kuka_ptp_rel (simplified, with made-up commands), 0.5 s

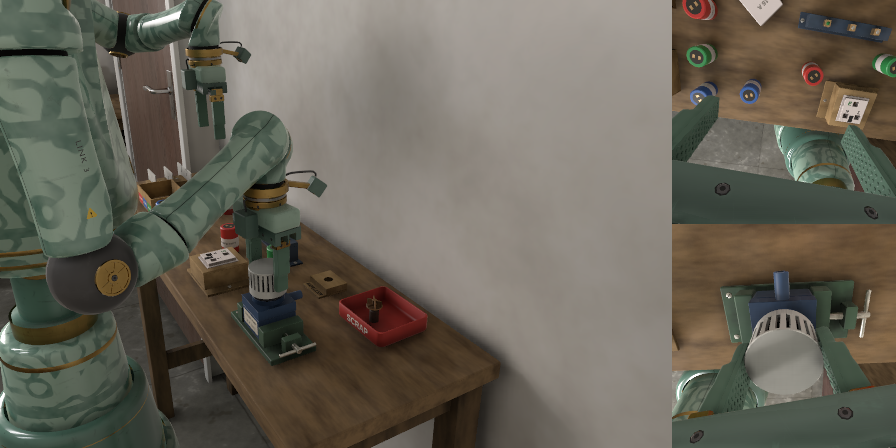R joints 2 11 -23 118 129 150 131, 306 -166 102, -1 0 -100, 25 -97 0, 56. L joints 56 52 -64 131 115 -126 117, 333 208 255, 1 0 -100, 0 -100 0, 110. Torso joints 451. Camera 47 -898 510, 42 82 -39, 89 -46 0

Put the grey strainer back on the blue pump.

R: PTP_REL {A1 -1.71, A2 -2.52, A3 2.02, A4 -1.91, A5 0.67, A6 -4.75, A7 0.32}
R: GRIP(46.4)
